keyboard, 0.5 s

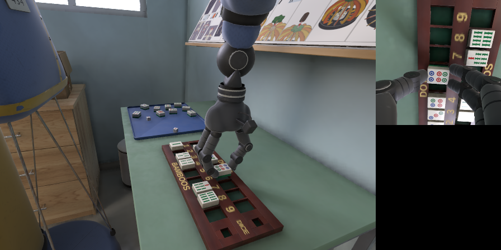R 101 292 412, 1 100 0, -94 1 -33, 36, tips 0 -30 176, 15 29 178, -15 28 178. Camera 1141, 1 40 92, 100 -3 0

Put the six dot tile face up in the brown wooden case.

> a1 f9 s1 q1 x15
